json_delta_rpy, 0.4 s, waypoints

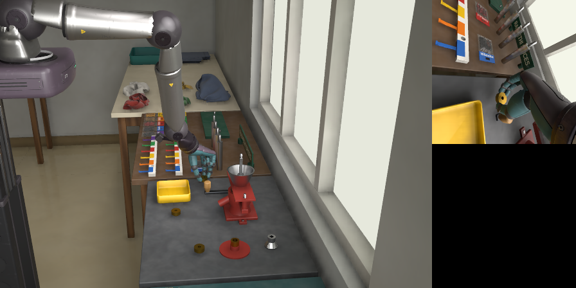R 527 205 42, 15 -13 -98, 62 78 -1, 23, tips 15 27 124, 24 64 125, 6 64 125, -10 42 56, -22 42 51. Base. Camera 423 -1215 751, 10 92 -38, 99 -10 0

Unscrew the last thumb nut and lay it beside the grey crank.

{"arm": {"position": {"x": -0.1, "y": 0.0, "z": -12.1}, "rotation": {"roll": 0.1, "pitch": -0.1, "yaw": 0.0}, "grip": 0.08, "thumb": {"thumb_x": 1.4, "thumb_y": 11.2, "thumb_z": -3.0}, "index": {"index_x": -1.1, "index_y": -6.5, "index_z": -1.8}, "middle": {"middle_x": 0.2, "middle_y": -5.5, "middle_z": -2.0}, "ring": {"ring_x": -0.5, "ring_y": -0.5, "ring_z": 0.5}, "little": {"little_x": 0.6, "little_y": -0.8, "little_z": 0.6}}, "base": {"forward": -0.1, "left": 0.1, "turn_left": 0.0}}
